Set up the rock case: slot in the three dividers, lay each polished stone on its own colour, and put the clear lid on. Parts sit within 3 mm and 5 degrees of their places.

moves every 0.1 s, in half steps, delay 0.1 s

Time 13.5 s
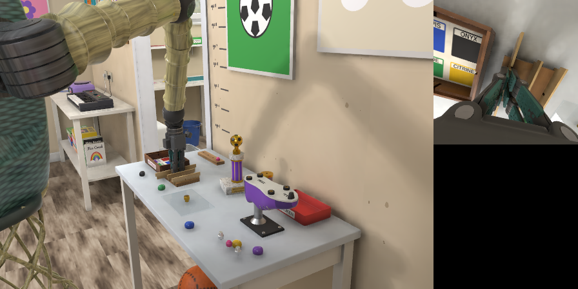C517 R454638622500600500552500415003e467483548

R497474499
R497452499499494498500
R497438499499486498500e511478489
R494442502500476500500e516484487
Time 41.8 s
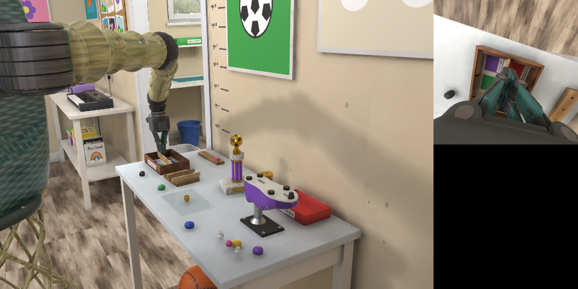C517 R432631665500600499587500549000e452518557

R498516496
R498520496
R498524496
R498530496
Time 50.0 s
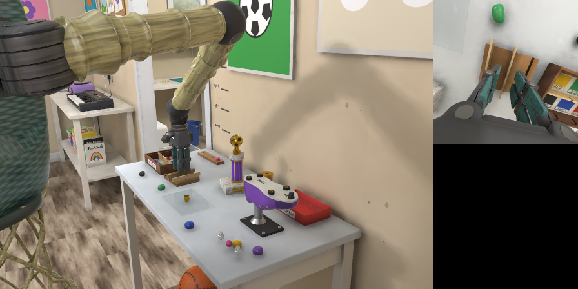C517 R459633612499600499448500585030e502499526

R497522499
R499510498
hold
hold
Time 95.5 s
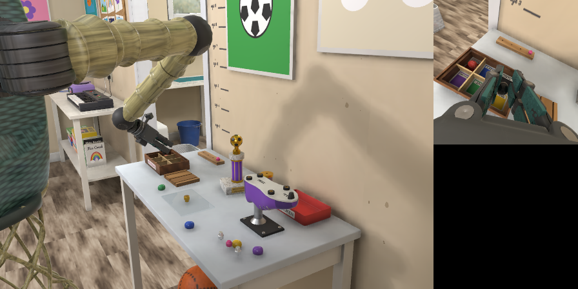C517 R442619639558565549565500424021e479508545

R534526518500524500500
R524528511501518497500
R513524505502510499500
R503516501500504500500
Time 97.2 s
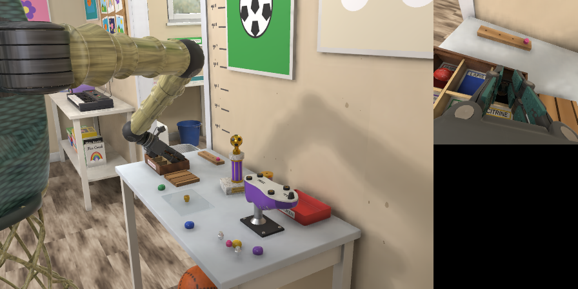C517 R451635644567565536548500412021e473523548

hold
hold
R497500499500500500510
R497500499500500500504
hold
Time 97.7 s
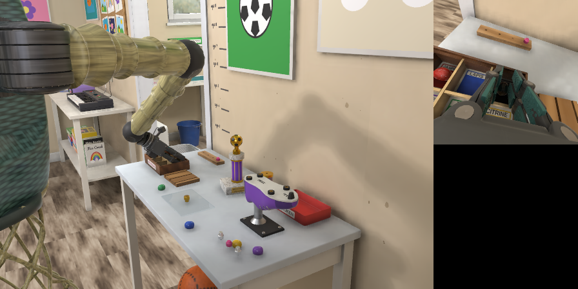C517 R451636644567565536548500412027e473524548

hold
R499498498
R499488498
R497478499
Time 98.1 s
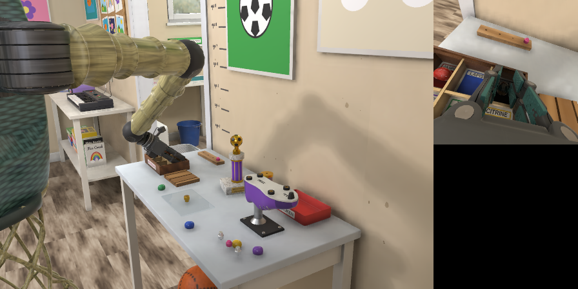C517 R451636644567565536548500412025e473523548

R497468499
R499462498
R499470498
R497482499
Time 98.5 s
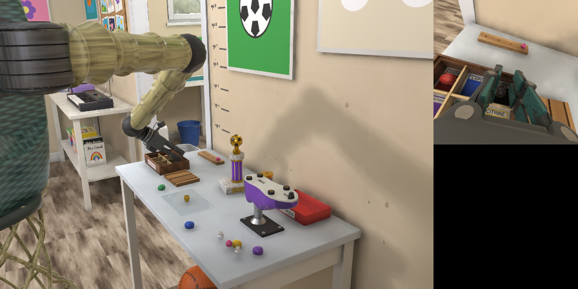C517 R451629644567565536548500412025e474519548

hold
R497498499
hold
hold
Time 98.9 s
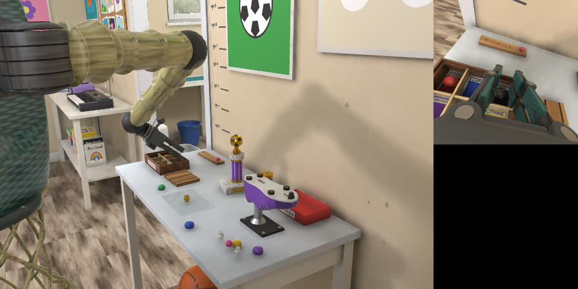C517 R451626644567565536548500412025e475517547

R498490494502500499523e494496502
R496478484e502488499
R491468463500498500500
R486468436498496501500
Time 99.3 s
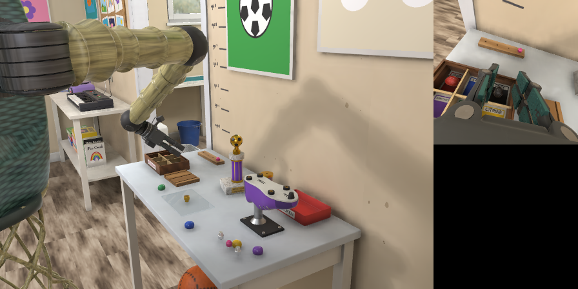C517 R450623642567565537548500412048e475514547

R483474414498496501500
R478486398498496501500
R479494394498494501500
R478502392498494501500
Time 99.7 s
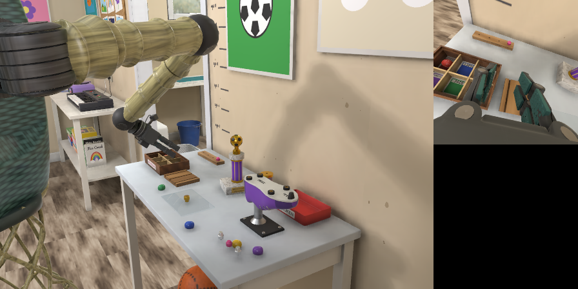C517 R447618622564565539552500415048e484506542

R477510390498496501500
R479516394498496501500
R480522402498496501500
R480530413498496501500e510522493
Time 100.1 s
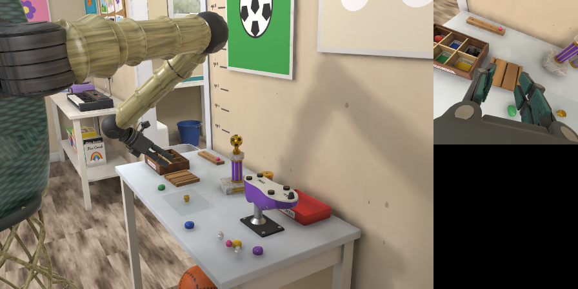C517 R442620599562566542556501417048e491505537

R484534433e501524502
R489534455497498499500e497526503
R492528475
R495522489
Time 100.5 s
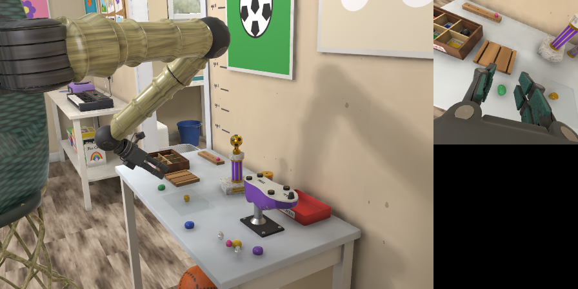C517 R439627586561567543558500419048e492508536

R499508498
R497504497500500500500
hold
hold
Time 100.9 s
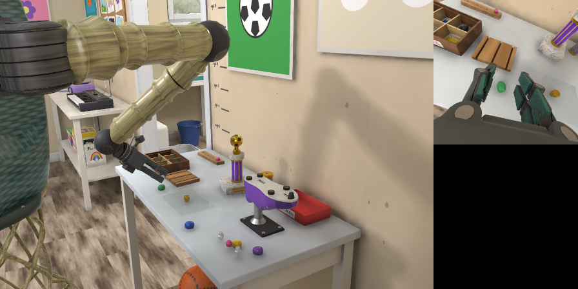C517 R439628586561567543558500418048e492511536

hold
R505510502
R509520507
R510530509
R508534508
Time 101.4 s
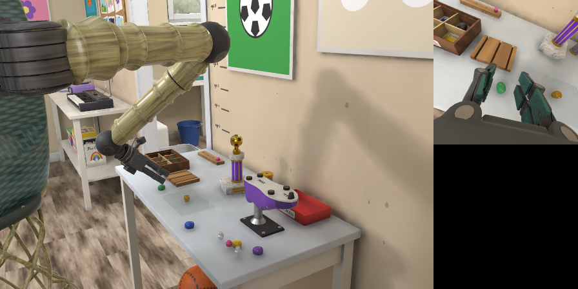C517 R441630586561567543558500418048e492512536

R503528503
R500518500
R497510499
hold
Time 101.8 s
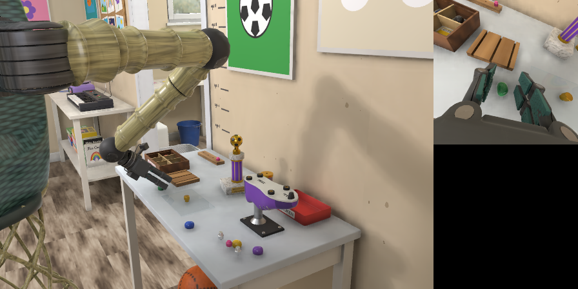C517 R442636588561567543558500418048e491516536

hold
hold
R497500499500500500460
R497500499500500500460
R499500498500500500460
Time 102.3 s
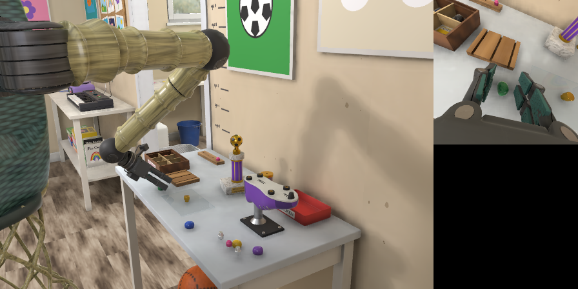C517 R442637588561567543558500418046e491517536

R499500498500500500473
hold
hold
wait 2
R497490499
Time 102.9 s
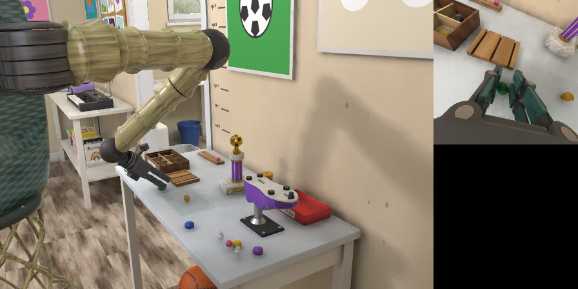C517 R442637588560567543558500418024e492516536

R495476504
R487462521500502500500
R476452541500504500500
R465452565500504500500
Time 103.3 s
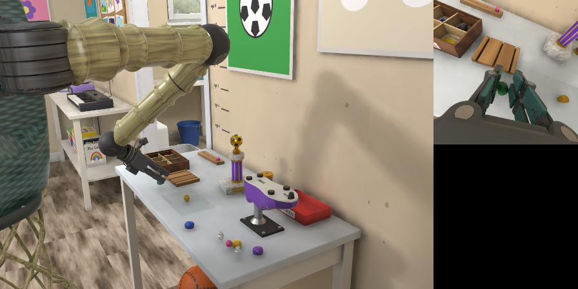C517 R441630591561567542557500418024e491513536

R460458584498504501500
R457468592499504503500
R460474595501506502500
R463482596501504502500
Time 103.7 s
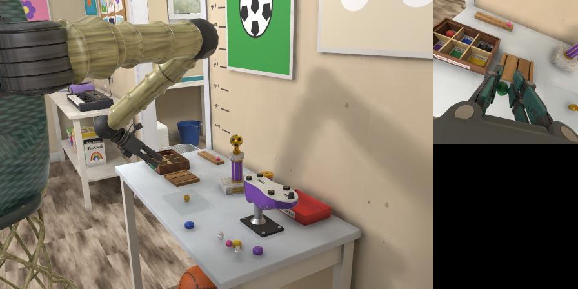C517 R432622610562568539554500416024e483509542

R466488599501504502500
R473496601501504502500
R480504602499504503500
R494514594501504502500
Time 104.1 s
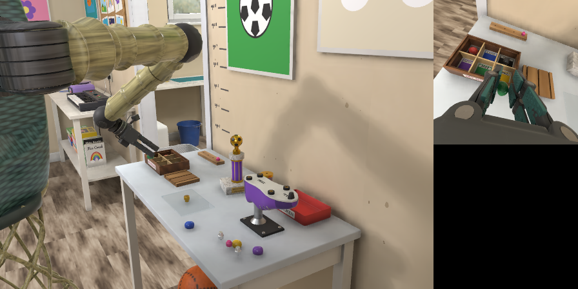C517 R426620632562570536550499413024e471512549

R508522581501502502500
R519526559501500502500
R525526537503500501500
R521520519
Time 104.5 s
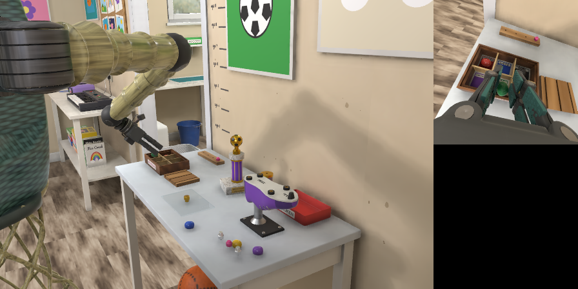C517 R428624649562571533548499412024e463519553

R514512507
R505508502500500500500
hold
hold
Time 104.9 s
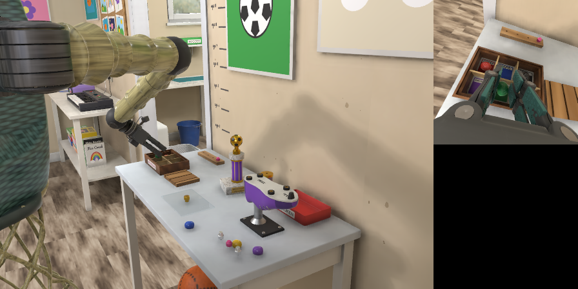C517 R431627651562571534548500412024e463521553

hold
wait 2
R499506498
R500510500
R498510501
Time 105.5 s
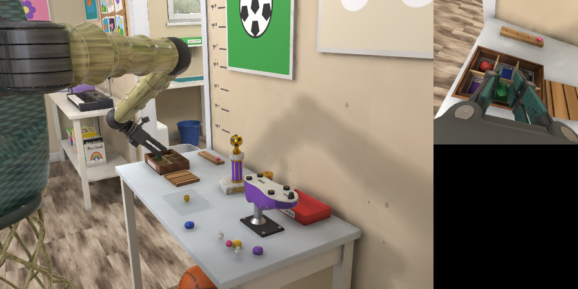C517 R431628651562571534548500412024e462522553

R497508499
R497510497
R499510498
R499510498
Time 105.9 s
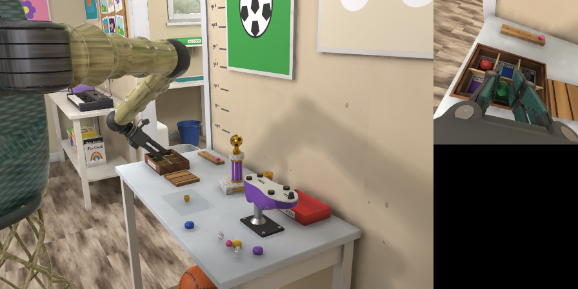C517 R431630651562571534548500412024e462523553

R499508498
R497510499
R497510499
R499510498
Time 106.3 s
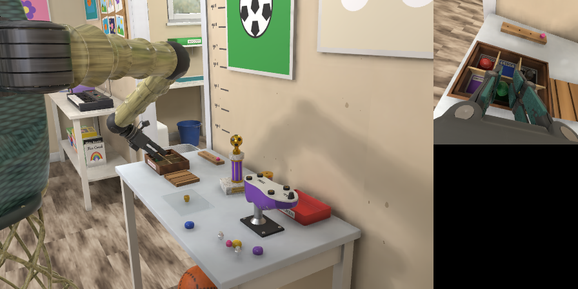C517 R431632651562571534548500412024e461525554

R499510498
R498510496
R498508496
hold
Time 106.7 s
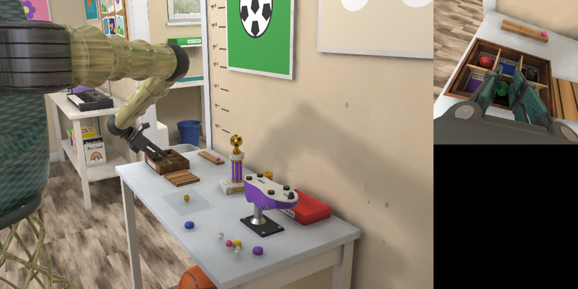C517 R431634651562571534548500412024e461526554

hold
hold
R497500499500500500510
hold
hold
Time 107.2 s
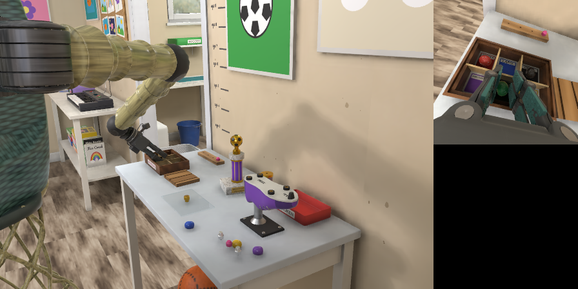C517 R431634651562571534548500412029e461527554

R499500498
R499494498
R499482498500500500493
R497468499
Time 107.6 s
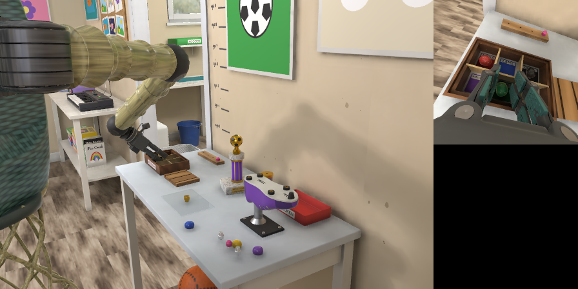C517 R431634651562571534548500412032e461526554

R497460499e497480503
R497468499
R497484499
hold
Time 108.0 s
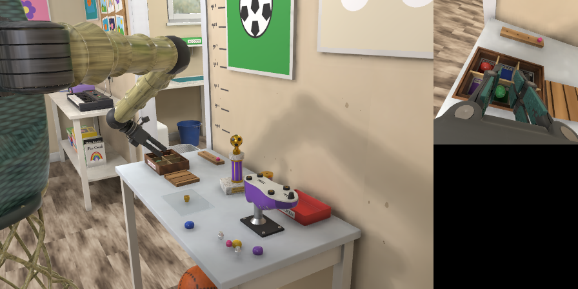C517 R431626651562571534548500412026e462520554

hold
hold
hold
R498492490500500500522
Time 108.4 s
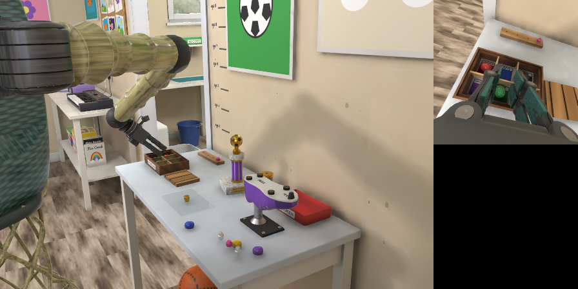C517 R431626651562571534548500412026e462520554

R500484478
R502478454500502500500
R504480429500504500500
R508482407500506500500
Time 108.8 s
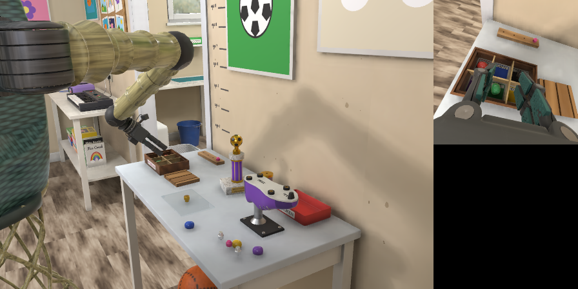C517 R432623646562571534548500412048e466517552

R510486396499508498500
R510490391499508498500
R511492389499510498500
R516492389499510498500
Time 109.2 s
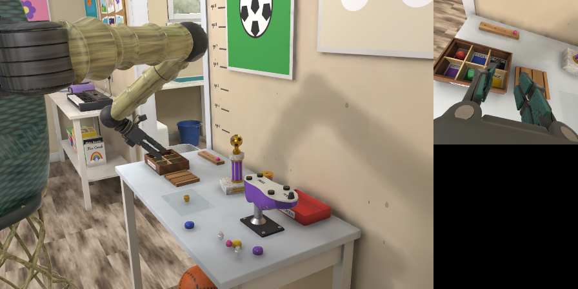C517 R434619624564570532544501410048e477511546

R518496388498510501500
R520498389498510501500
R523498390499510498500
R525498391499510498500
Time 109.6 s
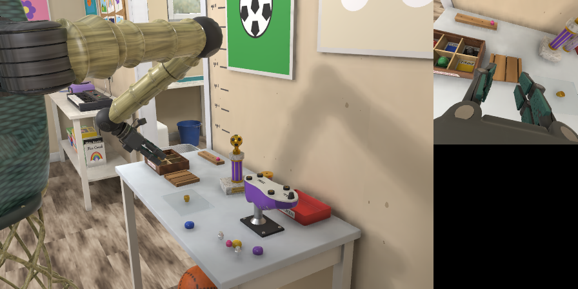C517 R438618600565571527538501407048e488508539

R525498391497510499500
R530498392497510499500
R533500393499510498500
R537502393499510498500
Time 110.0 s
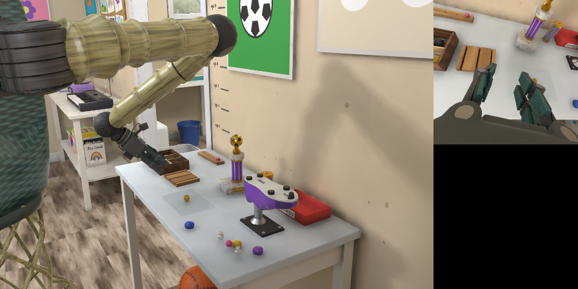C517 R444617576567570523532501405048e498507531

R540502394499510498500
R543502397499510498500
R545504396497510499500
R548504399497510499500
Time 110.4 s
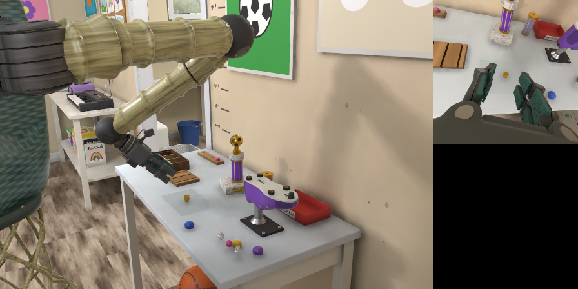C517 R453617553569570519526501403048e509508520

R551504400499510498500
R554504401499510498500e547498432
R555506405499510498500e549494427
R559506408499510498500e552492417
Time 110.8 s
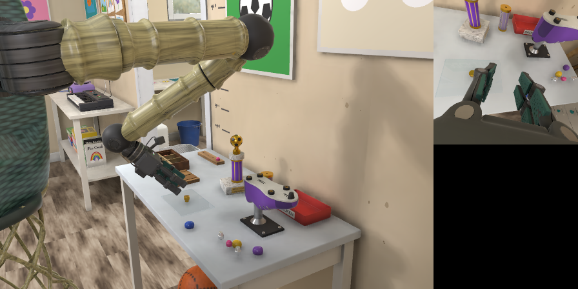C517 R464617531570570514519500402048e520508505

R560506411499510498500e550490409
R562508415499508498500e547488402
R561508420497508499500
R561508424497510499500
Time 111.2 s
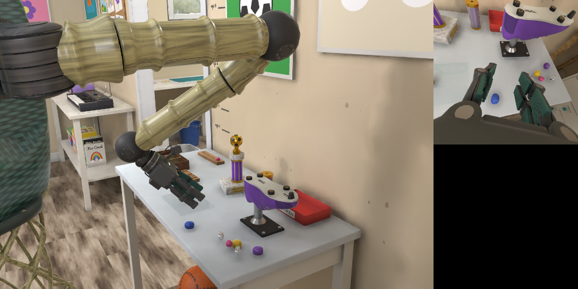C517 R479619510571570510513501401048e530506487

R562510430497510497500
R566510431497508497500
R570512425499508498500e534474340
R576518424500508500500e525474339
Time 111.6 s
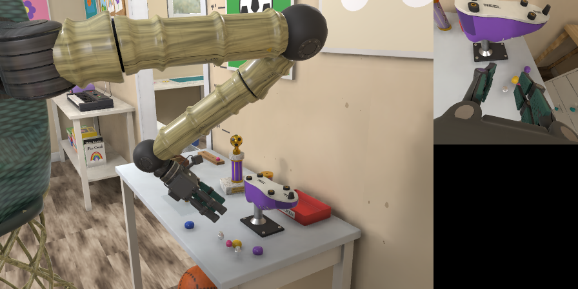C517 R495621493572569504506500400048e538503464

R577522430500508500500e515484341
R565520448500506500500e508506329
R551520467499504498500e503518344
R539518479
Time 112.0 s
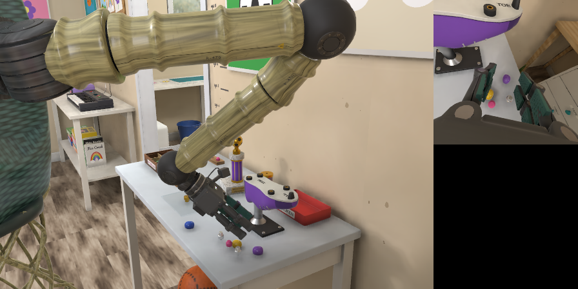C517 R511625478572570501501500400048e541501434

R528516490
R514510498
hold
hold
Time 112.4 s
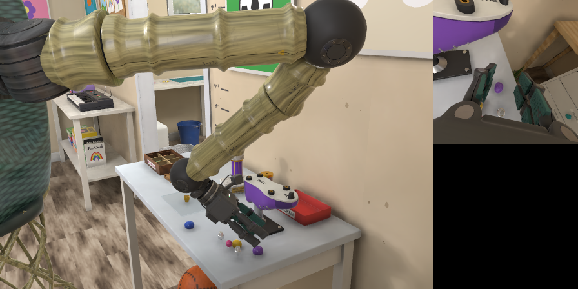C517 R518628475572569500500500400048e541503424

hold
hold
hold
hold
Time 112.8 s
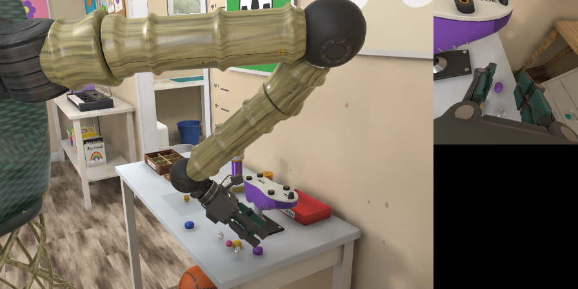C517 R518628475572569500500500400048e541503424

R496502506
hold
hold
hold
